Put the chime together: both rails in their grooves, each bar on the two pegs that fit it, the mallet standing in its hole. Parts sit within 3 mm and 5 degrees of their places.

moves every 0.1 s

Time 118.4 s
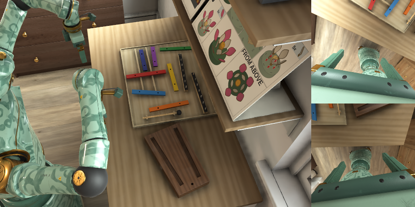C554 R447732398500600499542499409110e455693328 L416731484500600500542500409110e357694520

L499499500500500500460
L504500502500500500460
R499499500 L512500505500500500460
L518500507500500500463
L520500508
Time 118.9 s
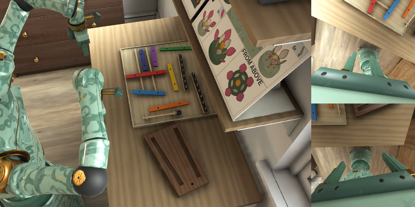C554 R447732399500600499542499409110e455693329 L422731487500600500542500409039e360694520

L519500507
L516499506
L511499505
hold
hold
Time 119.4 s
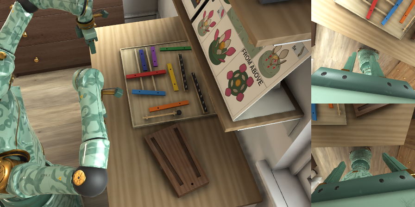C554 R447732399500600499542499409110e455693329 L428731489500600500542500409039e365694518

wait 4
L499499499
hold
hold
hold
B500501498
B501502491
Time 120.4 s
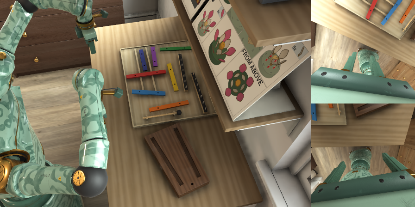C554 R447732398500600499542499409110e455693328 L428731489500600501542500409039e365694518

B502505481
R500500499 B503508472
B504510463
B506512455
B507514446
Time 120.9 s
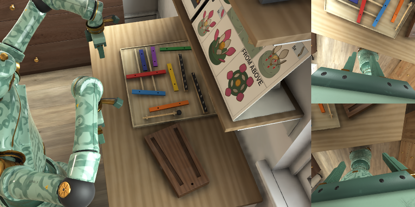C554 R447732391500600499532499405110e448693320 L438731483500600500532500405039e379694519

B508515439
B508517433
B509519427
B510520423
B510521419
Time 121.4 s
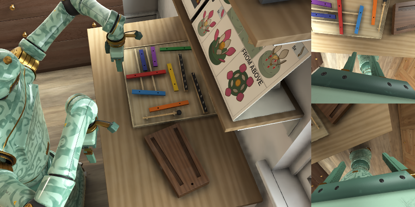C554 R446732371500600499504499400110e429693305 L463731463500600500504500400039e412694515

B510521417
B511522417
B511522416
B511521417
B511521419
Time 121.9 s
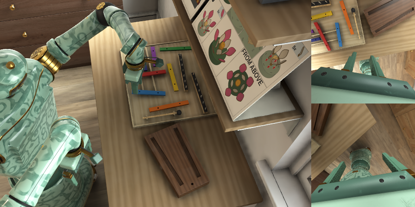C554 R438732354500600499477499403110e401693294 L480731437500600500477500403039e448694499

B510520422
B509519427
B508518432
B508516438
B507514446
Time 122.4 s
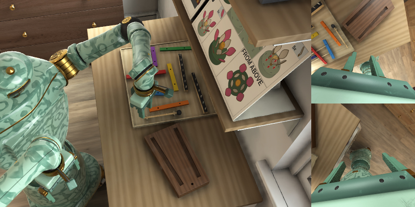C554 R426732339500600499451499413110e376693291 L489731407500600500450500413039e474694477

B506512453
B504510462
B503508470
B502505480
B501503490
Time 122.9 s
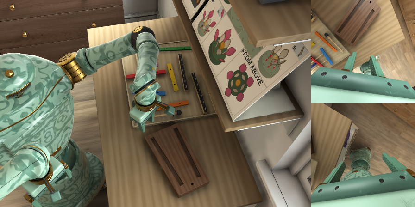C554 R420732334500600500441499419110e363693292 L490731395500600500441500419039e485694464

hold
hold
hold
hold
L503508505500502500500
